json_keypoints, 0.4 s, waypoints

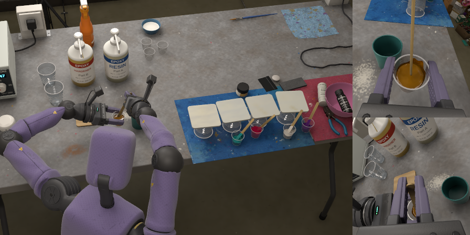R 487 210 949, 55 74 -38, 61 -67 -42, 9. L 453 230 859, 62 -73 -30, -76 -65 0, 40. Camera -482 -516 2250, 57 32 -76, 53 -84 4
{"right": {"points": [420.9, 120.6, 995.3, 477.7, 219.5, 955.3, 495.5, 200.1, 943.0]}, "left": {"points": [379.1, 317.3, 895.3, 430.6, 210.9, 858.9, 475.9, 249.7, 858.7]}}

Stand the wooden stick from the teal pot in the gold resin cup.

{"right": {"points": [416.6, 123.1, 971.4, 473.3, 222.0, 931.3, 491.1, 202.6, 919.1]}, "left": {"points": [379.2, 317.4, 895.2, 431.2, 211.4, 858.9, 475.5, 249.3, 858.6]}}
